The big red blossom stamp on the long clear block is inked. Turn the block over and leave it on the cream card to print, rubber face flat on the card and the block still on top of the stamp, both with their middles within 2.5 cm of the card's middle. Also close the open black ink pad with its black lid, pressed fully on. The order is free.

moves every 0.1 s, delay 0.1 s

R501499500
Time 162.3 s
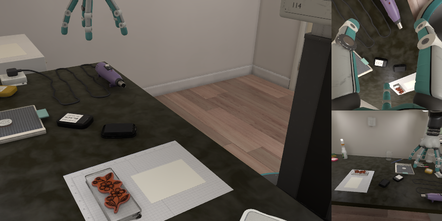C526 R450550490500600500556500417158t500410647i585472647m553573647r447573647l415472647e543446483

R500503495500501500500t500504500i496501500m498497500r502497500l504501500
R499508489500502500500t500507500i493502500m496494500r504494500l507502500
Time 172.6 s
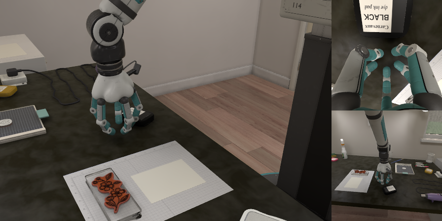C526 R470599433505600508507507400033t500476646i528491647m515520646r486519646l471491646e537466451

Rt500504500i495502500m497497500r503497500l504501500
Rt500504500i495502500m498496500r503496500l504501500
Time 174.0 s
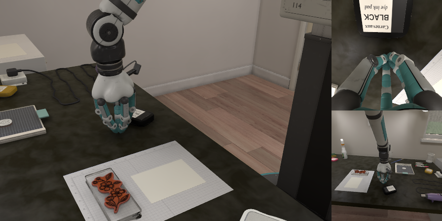C526 R470599433505600508507507400003t500491648i511497650m507509650r494506650l486495648e537466451

R503487505499510501500t500489500i509497498m506509498r491513499l493498499
R505488509499513501500t500490499i511496499m507510499r493511499l490497500
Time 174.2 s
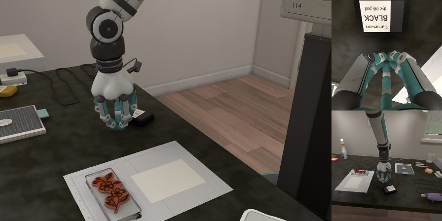C526 R470597433505600507503507400012t500484647i514496648m508511647r492510648l485495647e538464452

R507491513498515502500t500490499i511496499m507510500r494509498l489496500
R509495516498516502500t500489500i512496500m507510501r494509499l488496501
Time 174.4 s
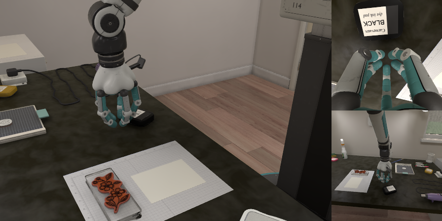C526 R471594435504600506493506400027t500478647i520494647m512516646r487517648l481494646e539461453

R510497517498517501500t500489500i512496500m507510500r493510500l488496500
R510498517498517501500t500489500i512496500m507510500r493510500l488496500
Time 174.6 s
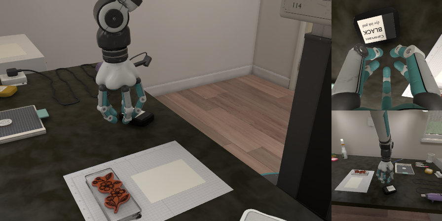C526 R473593438503600504481504402040t500471647i526491646m516522647r484522646l474491647e540458455

R510499517499516502500t500489500i511496500m507510500r493510500l488496500
R509499517499516502500t500489500i511496500m507510500r493510500l489496500
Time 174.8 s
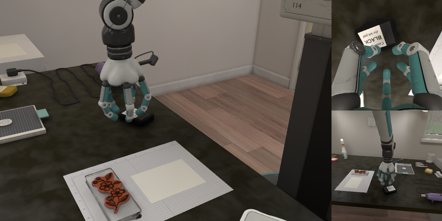C526 R475593441503600502469503405054t500464647i533489646m520528646r480528647l467489647e540456458

R509500516499515502500t500489500i511497500m507510500r493510500l489497500
R509500515499514501500t500489500i511497500m507510500r493510500l489497500
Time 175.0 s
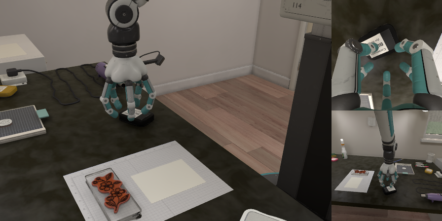C526 R477593445502600501458501409068t500457647i540487646m524534647r476534647l460487647e541453460

R508500514500509501500t500489500i512497500m507510500r493510500l488497500
R507501511500505501500t500489500i512496500m507510500r493510500l488496500
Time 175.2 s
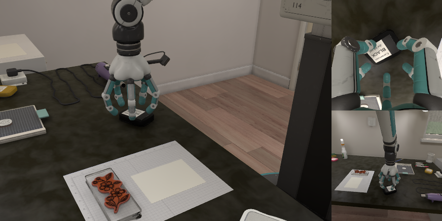C526 R478593448500600500448500414082t500450647i546485646m528539647r471540647l454485647e541452462

R504500507t500491500i510497500m506508500r494508500l490497500
Rl494498500
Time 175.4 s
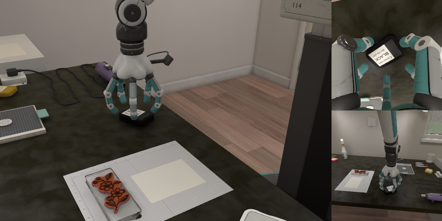C526 R480594450500600500445500416096t500444647i553483647m533545647r467545647l447483647e542451463

hold
hold
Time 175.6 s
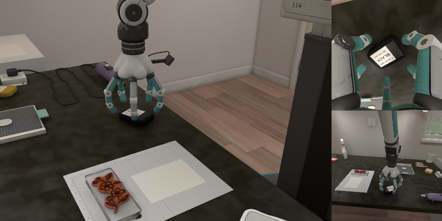C526 R480594451500600500445500417106t500439647i558481647m535549647r464549647l442481647e542451463

R501500500t500508500i499500500m494491500r506491500l501500500
Ri499500500m494491500
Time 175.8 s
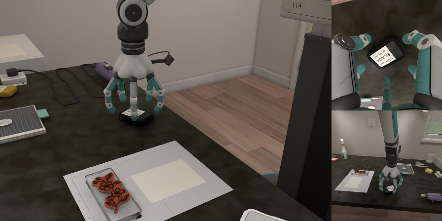C526 R480594451500600500445500417107t500438647i559481647m536550647r464550647l441481647e542451463

Rt500507500
Rm498497500
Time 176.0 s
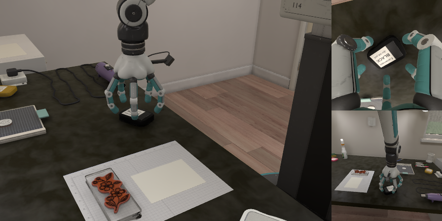C526 R480594451500600500445500417092t500445647i558481647m531543647r469543647l442481647e542451463

hold
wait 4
R501502500
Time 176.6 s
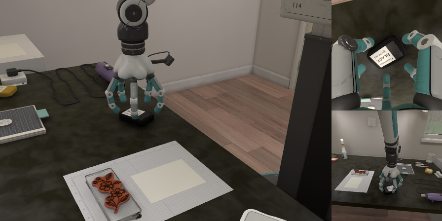C526 R480594451500600500445500417088t500447647i558481647m530541647r470541647l442481647e542451463

R501506500
R500510500
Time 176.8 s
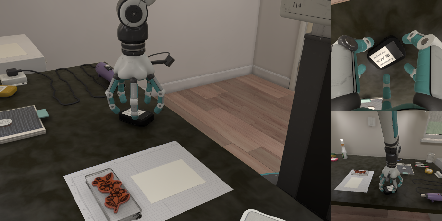C526 R480595451500600500445500417088t500447647i558481647m530541647r470541647l442481647e541451463

R500511501
R501510501500500499500
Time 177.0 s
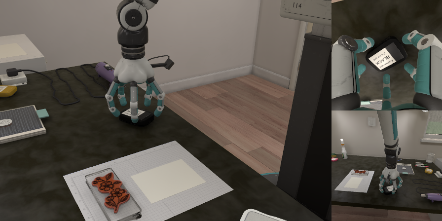C526 R480597451500600500445500417088t500447647i558481647m530541647r470541647l442481647e541453463

R501507500
hold
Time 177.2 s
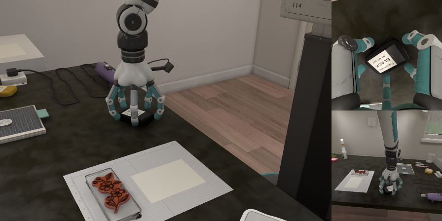C526 R480599451501600500445500417088t500447647i558481647m530541647r470541647l442481647e540454463

hold
hold
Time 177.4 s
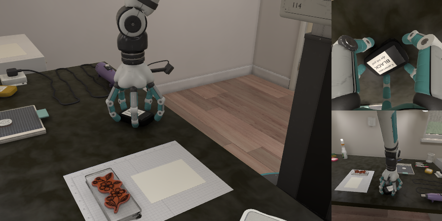C526 R480600451501600500445501417088t500447647i558481647m530541647r470541647l442481647e539455463

Rt500504500i497501500m498497500r502497500l503501500
Rt500505500i495501500m497496500r503496500l504501500
Rt500505500i495501500m497496500r503496500l504501500
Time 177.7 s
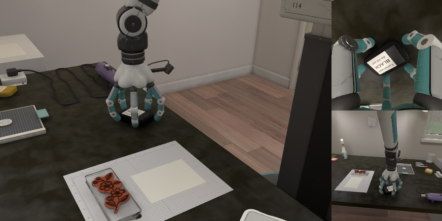C526 R480600451501600500445501417085t500449647i557482647m529540647r471540647l443482647e539455463

Rt500505500i495502500m497496500r503496500l505501500
Rt500505500i495502500m497496500r503496500l504502500
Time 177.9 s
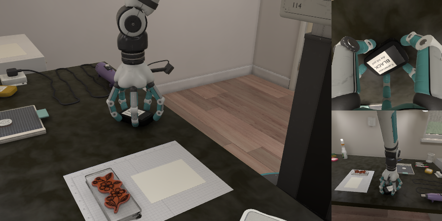C526 R480600451501600500445501417079t500452647i554482647m528538647r472538647l445482647e539455463

Rt500506500i495502500m497496500r503495500l505502500
Rt500506500i500501500m497496500r501498500l500500499
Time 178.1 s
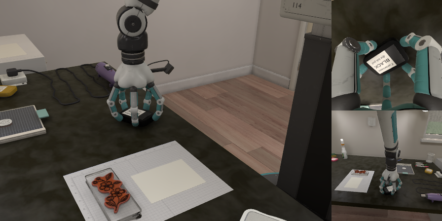C526 R480600451501600500445501417074t500455647i552483647m526536647r474536647l447483647e539455463

Rt500503499i495502499m497496498r503495498l505502499
Rt500509497i486504498m492489496r509488496l514504498
Rt500515495i478507496m487482493r514482493l522507496
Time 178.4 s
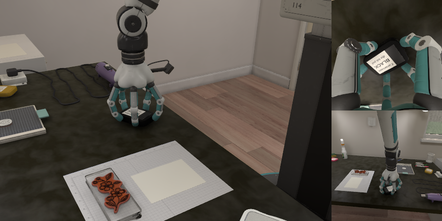C526 R480600451501600500445500417072t500456647i552483647m526536647r474536647l447483647e539455463

Rt500517495i477507495m487481493r514481492l523508495
Rt500516495
Rm489482493r512482493l523507495
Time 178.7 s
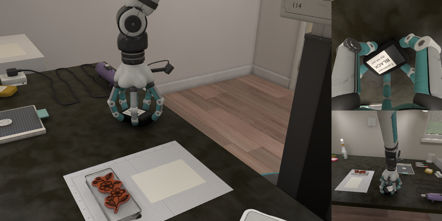C526 R480600451501600500445501417069t500457647i550484646m524534646r476534646l449484646e539455463

Rr511482493
hold
R500502501
R500506501
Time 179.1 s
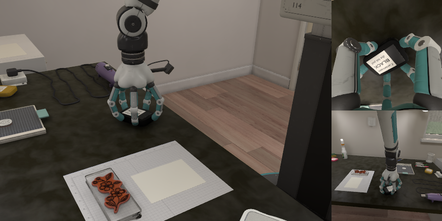C526 R480600451501600500445500417069t500456647i550484646m524534646r476534646l449484646e539455463

R501509500
R501512500
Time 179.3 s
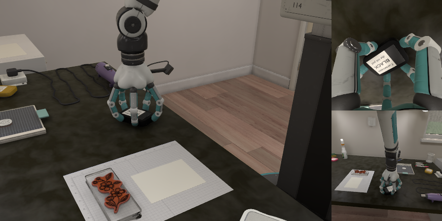C526 R480601451501600500445500417068t500457646i551484646m524534646r476534646l449484646e539456463

R501514501
R502516501
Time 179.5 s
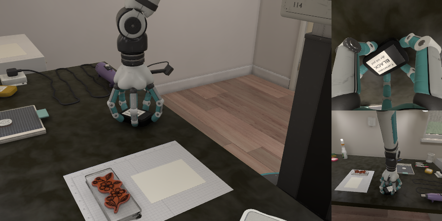C526 R480601451501600500445501417068t500456646i551483646m524533646r477534646l450484646e539457462

R502517501
hold
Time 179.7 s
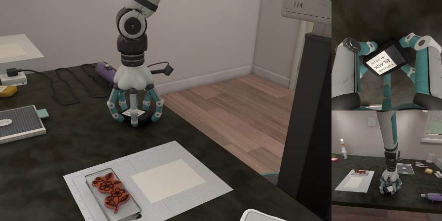C526 R480601451501600500445501417068t500456646i551483646m524533646r477533646l450483646e538457462

R502513501
R502508501
R502504501
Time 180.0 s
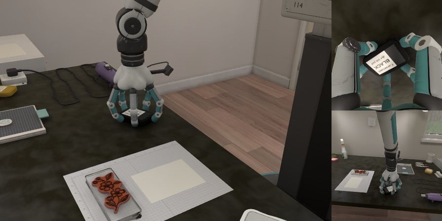C526 R480601451501600501445501417068t500456646i551483646m524533646r477533646l450483646e538457462

R502500501
R502498501
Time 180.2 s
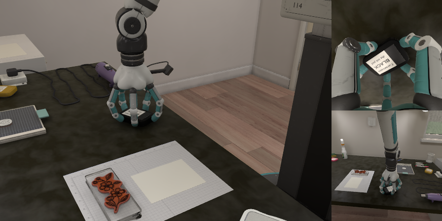C526 R480601451501600501445501417068t500456646i551483646m524533646r477534646l450484646e539457462

Rm488483493r512482493l522507495
hold
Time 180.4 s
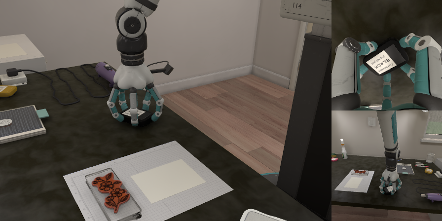C526 R480601451501600500445501417068t500456646i551483646m524533646r477534646l449484646e539456462

hold
hold
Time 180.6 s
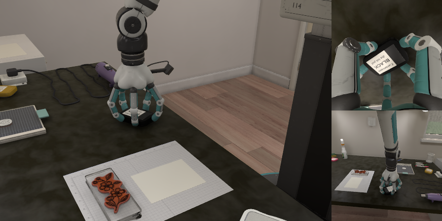C526 R480601451501600500445501417068t500456646i551483646m524533646r477534646l449484646e539456462

R499493498500499501500
R498488495500496501500
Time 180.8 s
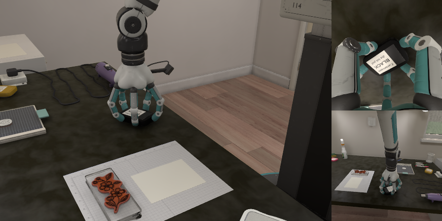C526 R480601451501600500445501417068t500456646i551483646m524533646r477534646l449484646e539456463

R495489490500490500500
R494494486500485499500
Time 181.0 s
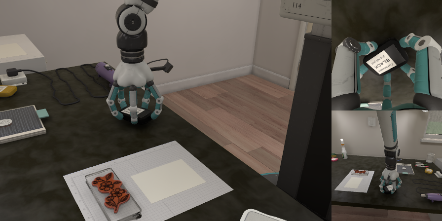C526 R479598450500600500447500415068t500456646i551483646m524533646r477534646l449484646e540454462

R492498483500482500500
R492499482499481500500
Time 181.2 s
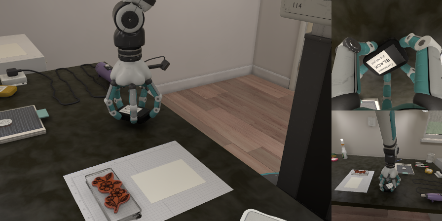C526 R478597447501600500456501410068t500456646i551483646m524533646r477534646l449484646e540455461

R492499483499482500500
R492499483500482500500
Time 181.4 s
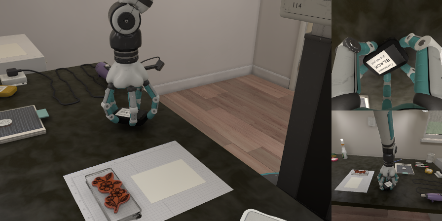C526 R476597443501600500469500405068t500456646i551483646m524533646r477534646l449484646e540456459

R492500483500482500500
R492500483500483501500
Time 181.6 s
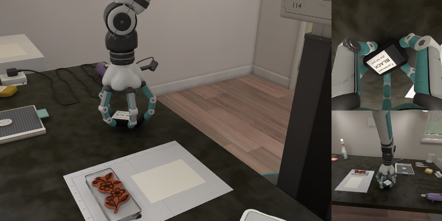C526 R474597439501600500482500402068t500456646i551483646m524533646r477534646l449484646e539458457

R493502485499486501500
R495505488500490500500
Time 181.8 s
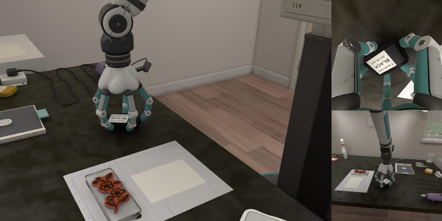C526 R472597436500600500495500400068t500456646i551483646m524533646r477534646l449484646e539460455

R497507494500495500500
R499506498
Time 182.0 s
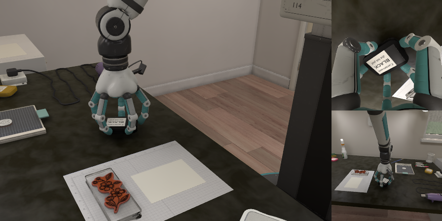C526 R471598433501600500503500400068t500456646i551483646m524533646r477534646l449484646e538462454

R501504501
hold
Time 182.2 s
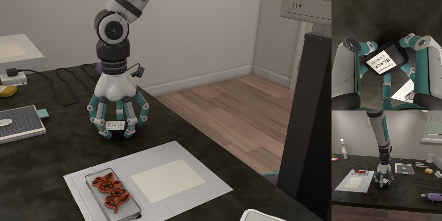C526 R471600432501600500505500400068t500456646i551483646m524533646r477534646l449484646e538464453

hold
hold
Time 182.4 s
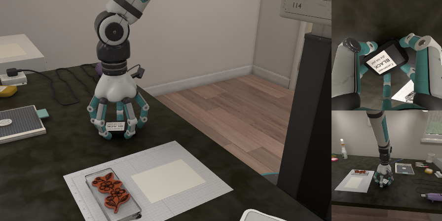C526 R471600432500600500505500400068t500456646i551483646m524533646r477534646l449484646e538464453

R500498500t500508498i489504498m494491497r506490497l511503498
Rt500501500i499500500m500499500r500499500l501500500
Rt500499500i501500500m500501500r500501500l499500500
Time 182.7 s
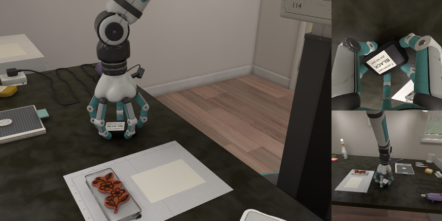C526 R471600432500600500505500400069t500456646i551483646m524534646r476534646l449483646e538464453

R501498501
R501497501t500499500m500500499r500500499
R501496500i501500500m501500500r499500500l499500500
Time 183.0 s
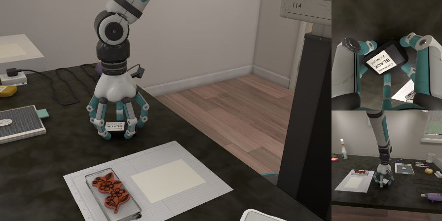C526 R471600432500600500505500400072t500454647i553483646m525535646r476536646l447483646e538464453

R501490500t500495500i504498500m503504500r497504500l496499500
R501481499t500490500i509497500m508511500r491511500l492497500
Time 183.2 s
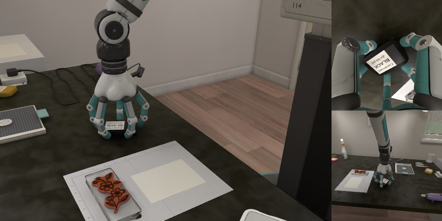C526 R471600432500600500505500400073t500454647i553483646m525536646r475536646l447483646e538463453

R502472491500497500500t500488500i511497500m509512500r490512500l490496500
R503469480500493500500t500489500i510497500m508511500r491511500l491497500
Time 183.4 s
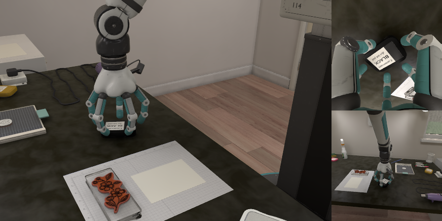C526 R471596432500600500504500400082t500449647i556481646m528539646r472539646l444482646e539461453

R505476471499488500500i505499500l495498500
R506487467499484500500i501500500l499500500
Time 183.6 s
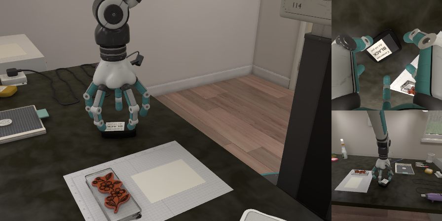C526 R471589428500600500509500400100t500442647i563479646m534547646r466547646l438480647e541457452

R506495465499482500500i499500500
R505498464499482500500i498501500l502501500
